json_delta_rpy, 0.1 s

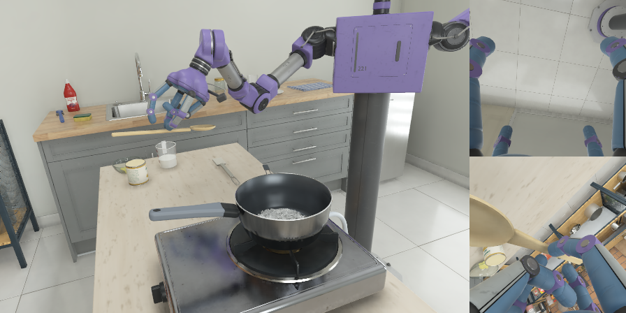R 716 -646 266, 43 -43 -80, 46 -65 60, 0, tips 0 34 122, 14 0 173, 0 48 179, -15 0 173. L 432 662 481, 0 0 -100, 0 -100 0, 195, tips 0 110 179, 110 0 179, 0 -110 179, -110 0 179. Camera 1552 -206 531, -89 -26 -38, -26 97 -6

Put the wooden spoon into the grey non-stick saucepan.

{"right": {"position": {"x": 13.6, "y": 16.3, "z": 7.5}, "rotation": {"roll": -0.4, "pitch": -1.0, "yaw": 0.5}}, "left": {"position": {"x": -0.1, "y": 0.0, "z": 0.0}}}
